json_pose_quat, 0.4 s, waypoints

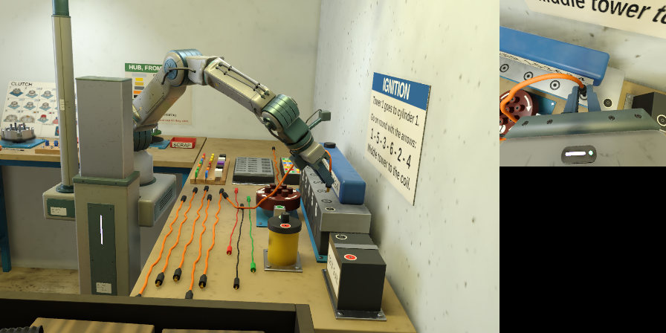R -271 -629 184, 29 -57 -77, -89 -46 0, 14. Base. Camera -1422 -523 512, 96 8 -26, 9 -99 4
{"arm": {"position": [-0.271, -0.629, 0.184], "rotation": [0.178, 0.805, -0.486, 0.290], "gripper": 0.014}, "base": [0.000, 0.000, 0.000]}

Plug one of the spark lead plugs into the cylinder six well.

{"arm": {"position": [-0.272, -0.629, 0.158], "rotation": [0.177, 0.805, -0.487, 0.291], "gripper": 0.000}}
